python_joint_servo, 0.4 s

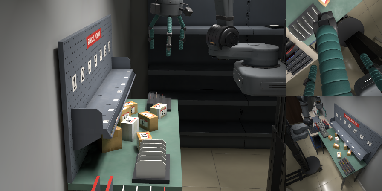R joints 4 -35 -4 109 -32 90 1, 440 93 451, 4 -8 -100, 8 -99 8, 116. Torso joints 906. Camera 421 1556 706, 7 -96 -29, -100 -7 -1
arm.servo_j([0.062, -0.610, -0.070, 1.907, -0.555, 1.568, 0.023])
arm.gripper.move(0.116)
torso.move(0.906)

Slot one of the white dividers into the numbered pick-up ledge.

arm.servo_j([-0.211, -0.748, 0.097, 2.242, -0.779, 1.068, 0.546])
arm.gripper.move(0.059)
